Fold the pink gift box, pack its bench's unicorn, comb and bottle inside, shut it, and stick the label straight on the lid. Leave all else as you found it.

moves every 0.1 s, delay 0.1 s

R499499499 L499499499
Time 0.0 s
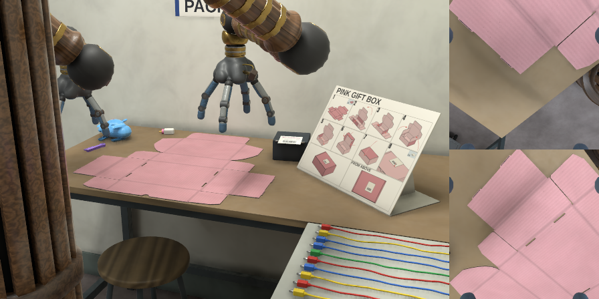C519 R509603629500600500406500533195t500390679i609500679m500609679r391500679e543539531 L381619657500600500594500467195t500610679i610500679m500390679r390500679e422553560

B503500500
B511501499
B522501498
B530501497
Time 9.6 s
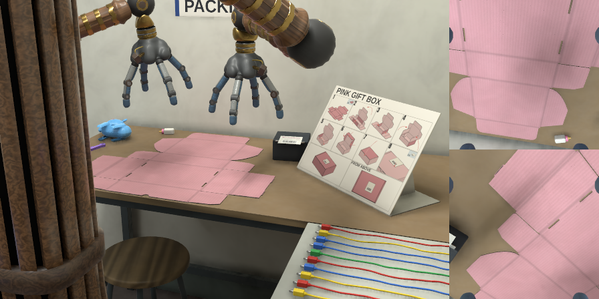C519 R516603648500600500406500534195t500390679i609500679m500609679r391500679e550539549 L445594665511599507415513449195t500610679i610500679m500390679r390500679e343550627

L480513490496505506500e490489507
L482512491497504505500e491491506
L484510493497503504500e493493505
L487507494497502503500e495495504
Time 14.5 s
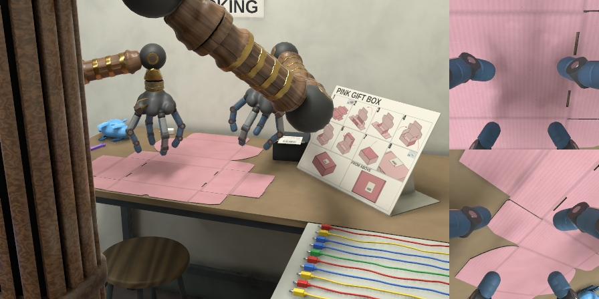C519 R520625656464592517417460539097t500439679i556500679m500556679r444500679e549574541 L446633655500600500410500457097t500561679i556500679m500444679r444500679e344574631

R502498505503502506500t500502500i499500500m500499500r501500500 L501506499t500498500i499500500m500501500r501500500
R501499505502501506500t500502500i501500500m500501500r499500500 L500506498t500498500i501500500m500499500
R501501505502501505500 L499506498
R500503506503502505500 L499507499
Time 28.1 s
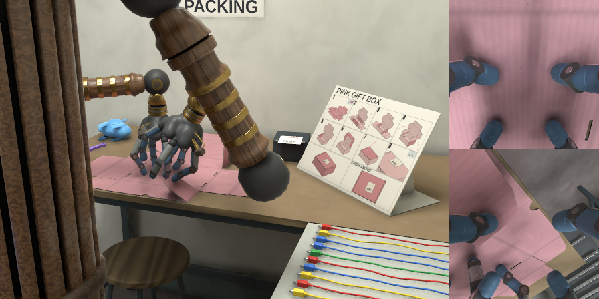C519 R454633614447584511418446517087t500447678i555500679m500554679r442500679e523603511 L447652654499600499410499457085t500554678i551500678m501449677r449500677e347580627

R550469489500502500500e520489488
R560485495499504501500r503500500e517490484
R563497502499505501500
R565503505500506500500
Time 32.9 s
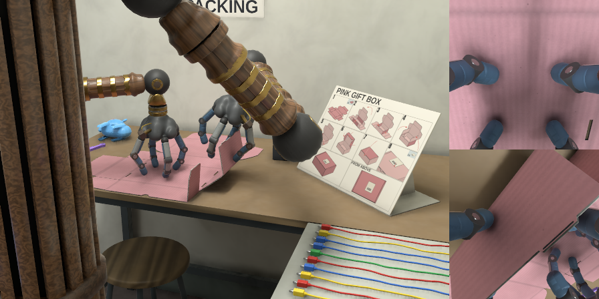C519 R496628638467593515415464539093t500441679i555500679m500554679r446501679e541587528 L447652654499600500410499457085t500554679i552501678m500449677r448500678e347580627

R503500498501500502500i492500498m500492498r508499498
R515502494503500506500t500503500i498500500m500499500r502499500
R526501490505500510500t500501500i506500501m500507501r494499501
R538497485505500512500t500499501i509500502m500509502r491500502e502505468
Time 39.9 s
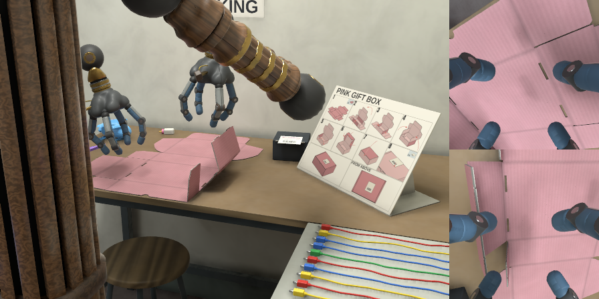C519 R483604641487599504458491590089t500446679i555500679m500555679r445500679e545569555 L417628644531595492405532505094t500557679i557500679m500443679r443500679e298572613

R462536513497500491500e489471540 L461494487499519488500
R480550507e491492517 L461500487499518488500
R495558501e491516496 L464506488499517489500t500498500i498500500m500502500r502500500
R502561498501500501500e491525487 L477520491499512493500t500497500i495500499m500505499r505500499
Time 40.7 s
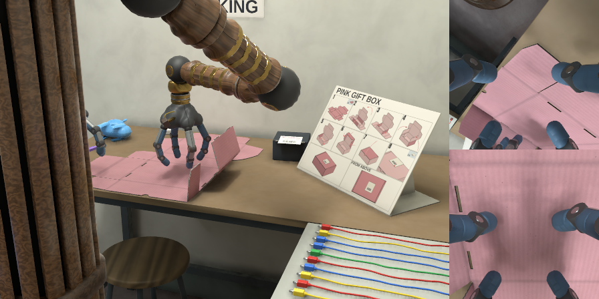C519 R467642647501600499458501591089t500446679i555500679m500555679r446500679e534569568 L394636635549584475426555539089t500555679i554500679m500446679r446500679e278572589

R501499498 L500499498500500500500
R501500498
hold
hold
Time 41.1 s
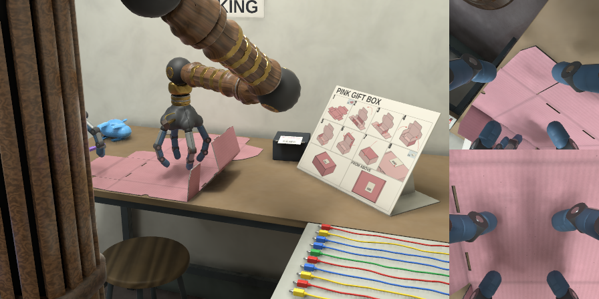C519 R467642647500600500458500591089t500446679i555500679m500555679r446500679e534569568 L394636635549584475426555539090t500555679i555500679m500446679r445500679e278572589

hold
L502499499
R502499498
hold
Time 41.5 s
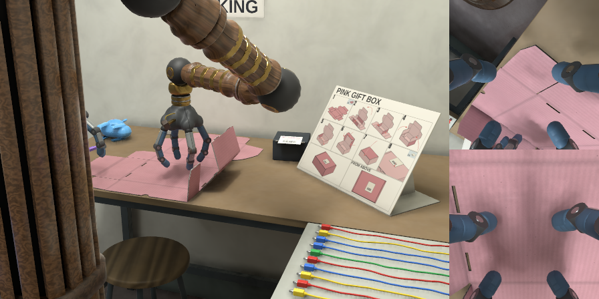C519 R467642647500600500458500591089t500446679i555500679m500555679r446500679e534570568 L394636636549584474426555539090t500555679i555500679m500446679r445500679e278572589

hold
L501500499
hold
R500503499 L503506498
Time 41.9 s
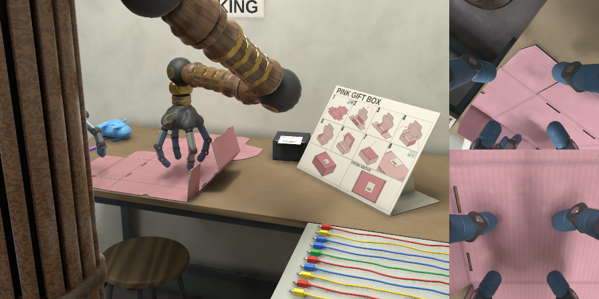C519 R467642647500600500458500591089t500446679i555500679m500555679r446500679e535570567 L395636636549584475426555539090t500555679i555500679m500446679r445500679e278572589

R501511499 L506518496
R501517498 L508525495
R501519498 L507522495
R500519498 L505514497
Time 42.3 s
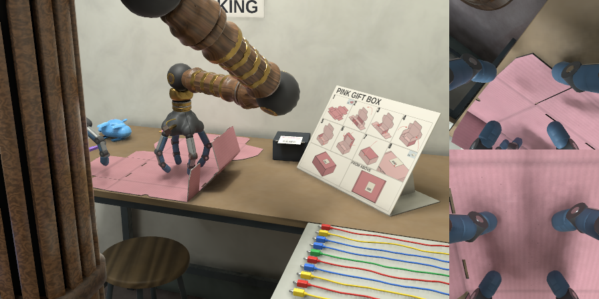C519 R467647647500600500458500591089t500446679i555500679m500555679r446500679e534571567 L397644635549583474426555539090t500555679i555500679m500446679r445500679e281575589

R500518499 L505507497
R500515499 L508504495
R501512498t500500499i500501500 L512502494t500505502
L513502495t500506503
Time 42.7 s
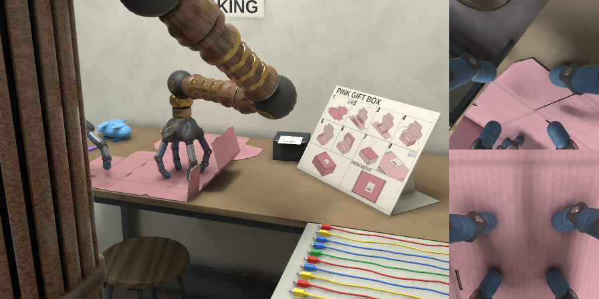C519 R467652647500600500458500591089t500446679i555499679m500554678r445500678e532573566 L399647633548584475425554539085t500551677i555500679m500446679r445500679e282577589

Ri500501501r500500501 L509502497t500507503
Ri500502501m501501501 L506501498t500506503
Rt500501500i498502500m501498500r502500500 L506498498
Rt500504499i493501499m500493499r506500499 L506493498t500505502
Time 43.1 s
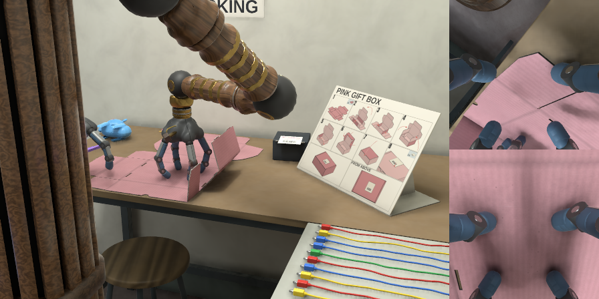C519 R467652647500600501458499591089t500445678i555499678m500554678r445500678e532574566 L400646633547585476424553539089t500554679i555500679m500446679r445500679e283577590

Rt500507499i489501498m500489498r510500498 L505488498
Rt500508499i488501498m500488498r512500498 L505484498
Rt500508499 L506480497t500497500
Rt500506500i498500500m500496500r502500500 L509478496t500495499
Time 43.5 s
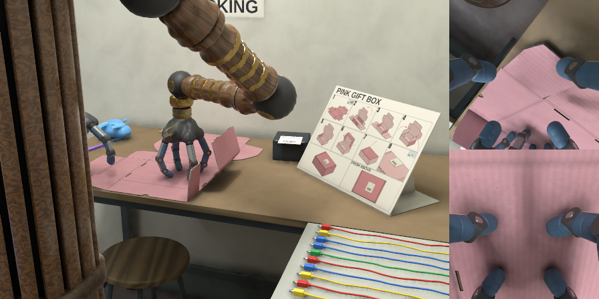C519 R467652647500600499458501591080t500447677i545500676m500547676r455500676e532574566 L402641633548584475425554539097t500562681i555500679m500446679r445500679e283577591

Rt500504500i503500501m500501501r497500501 L512477495t500493499
Rt500502501i505500502m500504502r494500502 L515478493t500491498
Rt500501501i506500502m500505502r494500502 L518480492t500489498
Rt500500501i507500502m500506503r493500502 L522484490t500488498
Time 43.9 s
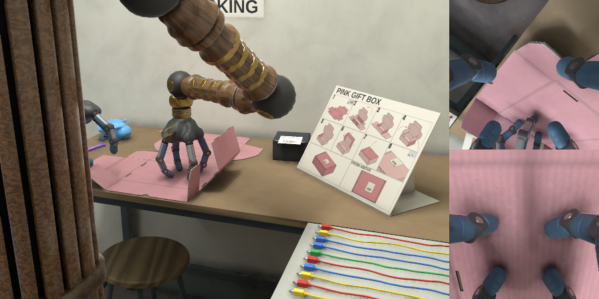C519 R467652647501600499458502591078t500447678i545500676m500546676r455500676e532573566 L406631631547585476424553539096t500561680i555500679m500446679r445500679e284575595

Ri507500502m500507503 L525489489t500489498
Ri508500502r493500502 L527495488t500490499
Rt500499501 L527503487
Rm500508503r493500502 L525509487t500504502
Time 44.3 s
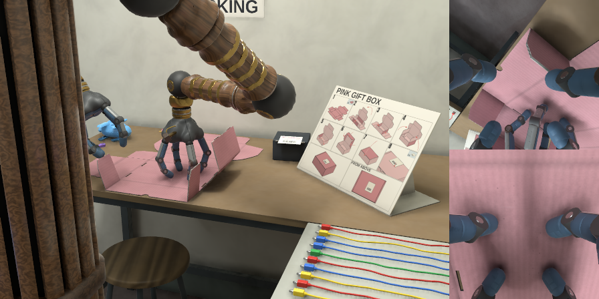C519 R467652647501600499458501591078t500447678i547500677m500546676r453500677e532573566 L415626629547585477424552540077t500542675i555500679m500446679r445500679e288575600

L524512487t500513505
Ri506500502 L523513488t500520507
L523515488t500527509
Ri506500502 L522516488t500532510
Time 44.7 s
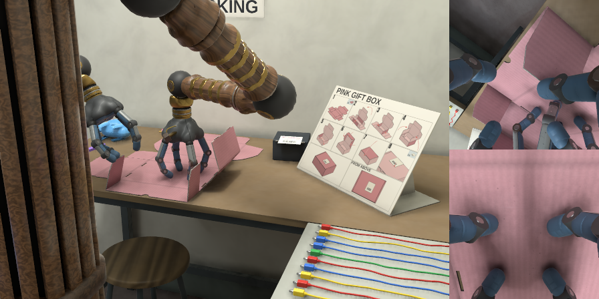C519 R467652647501600499458501591078t500448678i548500677m500546676r452500677e532573566 L426628625548584476426554540067t500533671i555500679m500446679r445500679e295579603

L519517490t500536510
L516518492t500540509
Rt500498501 L515514494t500517501
L513512495t500505500
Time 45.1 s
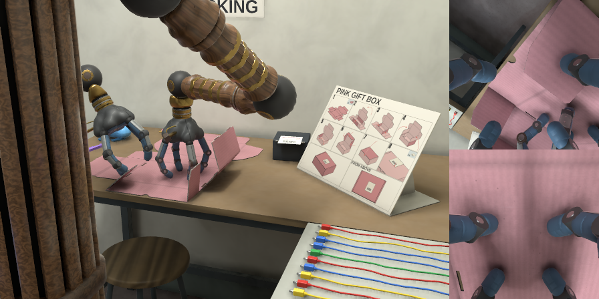C519 R467652647501600499458501591078t500447678i548500677m500546676r452500677e532574566 L434635621548584475426554539105t500570681i555500679m500446679r445500679e302583604

L510511495t500497500
L507508497t500492500
L503504498t500490499
Rm500508502 L501501499t500490498
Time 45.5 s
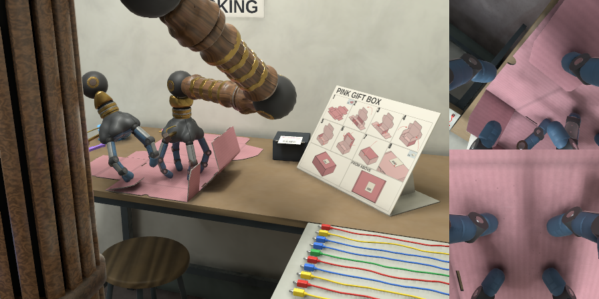C519 R467652647501600499458501591079t500447678i548500677m500546676r452500677e532573566 L437639620548584475426555539102t500567681i555500679m500446679r446500679e305586603

Lt500491498
Lt500492499
Lt500494499
Lt500495499
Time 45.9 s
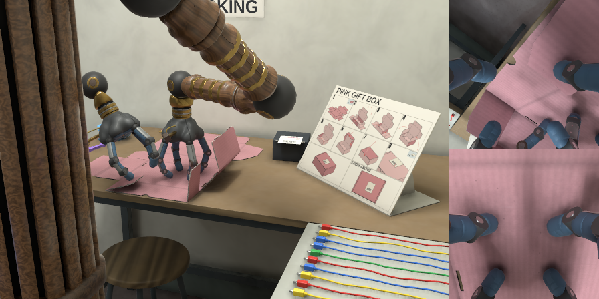C519 R467652647501600499458501591080t500447678i548500677m500547676r452500677e532573566 L437639619549584475426555539091t500556679i555500679m500446679r446500679e305586603

hold
Lr498499501
hold
L496484501t500501501
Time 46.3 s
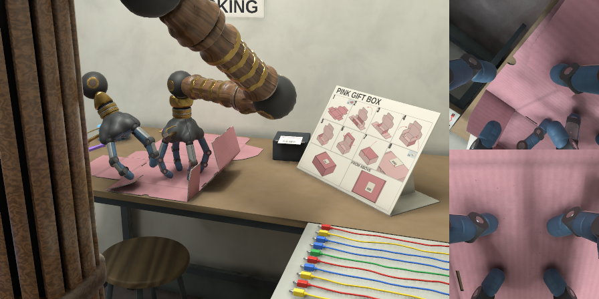C519 R467652647500600499458501591080t500447678i548500677m500547676r452500677e532573566 L437639619549584475426555539087t500552678i555500679m500446679r446500679e305586603

L489459504
L477451512t500502501
L465458521r501500500
L462473534t500501500
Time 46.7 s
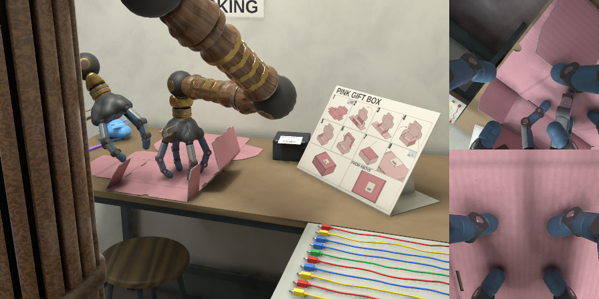C519 R467652647500600499458501591080t500447678i548500677m500547676r452500677e532573566 L430623623548584475426554539088t500554679i555500679m500446679r444500679e301581606

L467488548499499500500
L473497557499498500500
L476500560500497500500
L481503560500496500500
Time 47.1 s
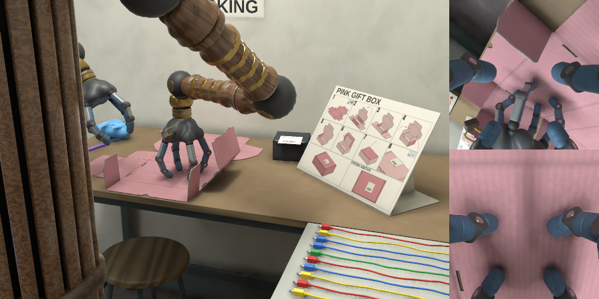C519 R467652647501600499458501591080t500447678i548500677m500547676r452500677e532573566 L416618644549583475425555537089t500555679i555500679m500446679r445500679e293573608

L487507560501496501500e509487520
L497514560501494501500e516490522
L508521558501491500500e524496522
L515525556501490500500e530500522
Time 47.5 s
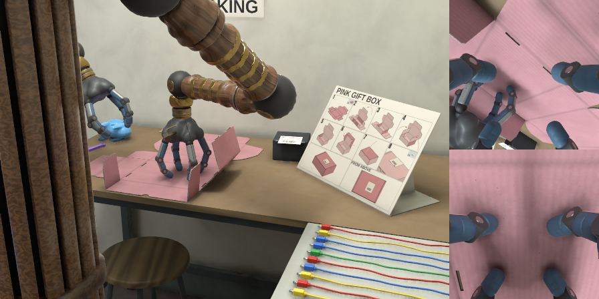C519 R467652647501600499458501591080t500447678i548499677m500547676r452500677e532573566 L411623671551583479423555531089t500555679i555500679m500446679r445500679e297568615

L516525556501490501500e533499523
L517529552501490501500e535500521
L518535546502491500500e537503517
L516537530502493500500e532507510
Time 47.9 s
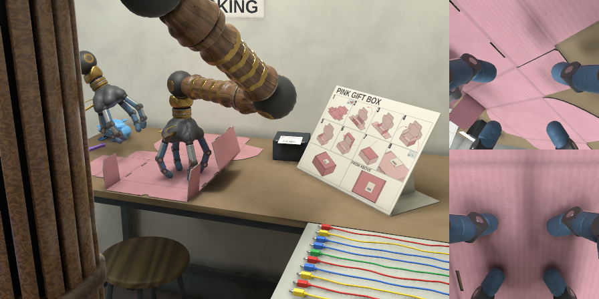C519 R467652647501600499458501591080t500447678i548499677m500547676r452500677e532573566 L417635695553583485419555520089t500555679i555500679m500446679r445500679e311567626

L512534511e521509503
L509523499
L507511496
L509504495t500503501
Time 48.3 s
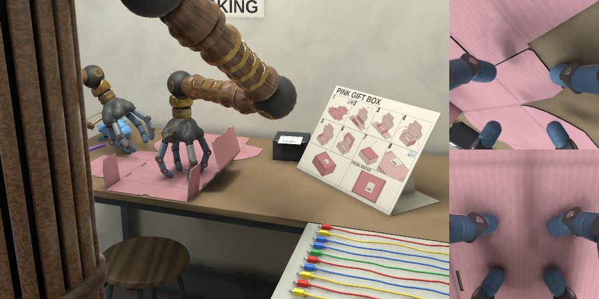C519 R467652647501600499458501591080t500447678i548499677m500547676r452500677e532574566 L421646701554583488418555517086t500551678i555500679m500446679r445500679e320570628

L513503493t500505501r500500499
L513503494
L508503495t500506502
L506501496
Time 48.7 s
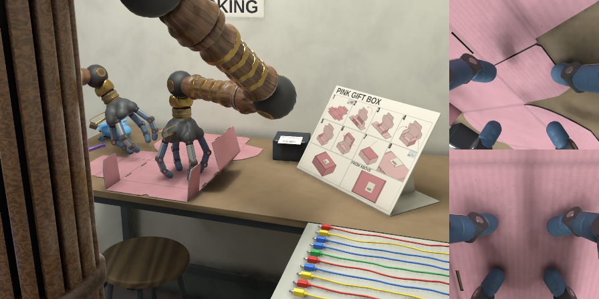C519 R467652647501600499458501591080t500447678i548500677m500547676r452500677e532573566 L424646700553584489417554517089t500554678i555500679m500446679r446500679e321570629

L505498496
L505493496
L505488496
L506483496t500497500
